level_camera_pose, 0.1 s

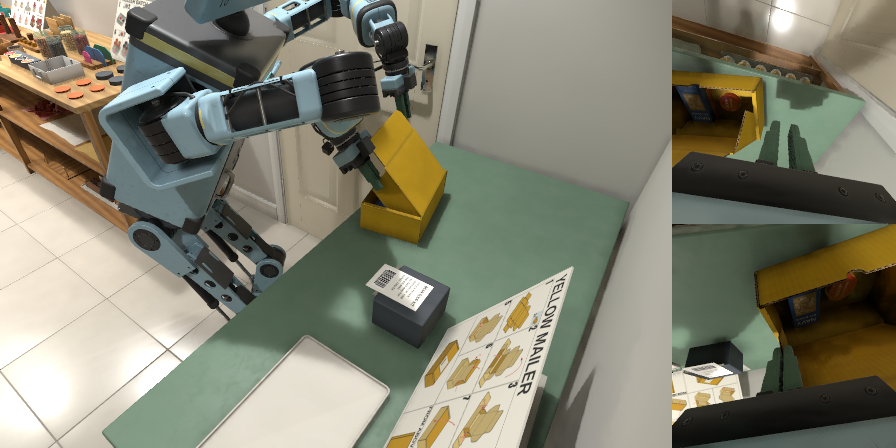R 99 575 850, 58 76 -28, 47 -4 88, 2. L 194 528 1126, 25 96 -13, 57 -4 82, 13. Base. Camera 715, 0 64 77, 100 0 0
R525644463558576472547496588002 L548632531525596487557496582013 B500500500

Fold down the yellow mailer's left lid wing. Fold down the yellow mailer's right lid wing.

R525644463558576473547495588000 L551625530523597488578490562000
